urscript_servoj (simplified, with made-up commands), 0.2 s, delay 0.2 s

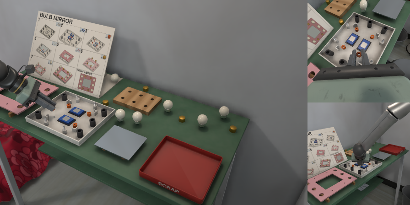R joints -45 39 -10 103 -51 53 -52, 546 192 64, 42 -57 -71, -81 -59 -1, 15. Torso joints 414. Base. Camera -29 -535 702, 72 37 -58, 48 -88 3
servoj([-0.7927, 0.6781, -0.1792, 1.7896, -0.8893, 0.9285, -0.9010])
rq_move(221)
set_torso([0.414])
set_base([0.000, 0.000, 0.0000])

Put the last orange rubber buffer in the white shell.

servoj([-0.7923, 0.6981, -0.1796, 1.7882, -0.8939, 0.9151, -0.8879])
rq_move(238)
set_base([0.000, 0.000, 0.0001])
